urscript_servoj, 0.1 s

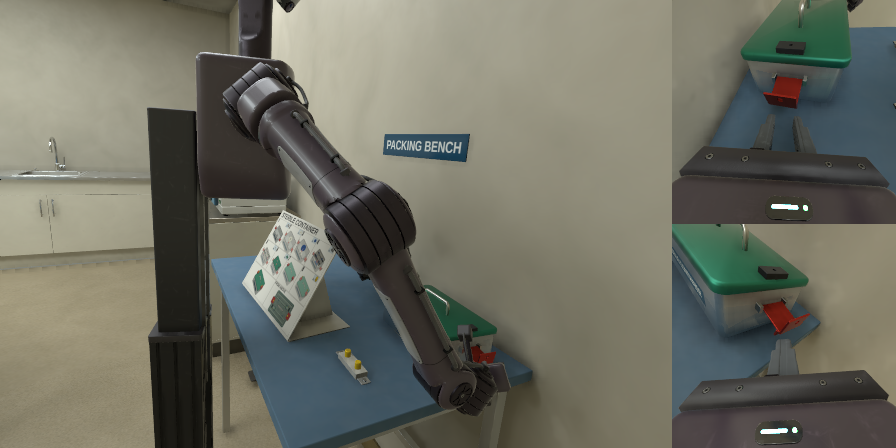R joints 42 51 -102 63 25 30 -139, 543 -251 44, 60 69 -41, 79 -45 41, 0. L joints 56 55 -116 80 12 24 -133, 487 188 50, 38 -74 -55, -92 -36 -15, 25. Torso joints 916. Base. Camera 84 -856 506, 19 96 -22, 98 -18 6
servoj([0.7354, 0.8927, -1.7795, 1.0981, 0.4435, 0.5246, -2.4239]) # right
rq_move(255) # right
servoj([0.9829, 0.9540, -2.0211, 1.3897, 0.2069, 0.4211, -2.3150]) # left
rq_move(196) # left
set_torso([0.916])
set_base([0.000, 0.000, 0.0000])

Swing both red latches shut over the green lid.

servoj([0.7364, 0.8909, -1.7788, 1.0948, 0.4420, 0.5260, -2.4227]) # right
rq_move(253) # right
servoj([0.9841, 0.9529, -2.0208, 1.3908, 0.2051, 0.4186, -2.3149]) # left
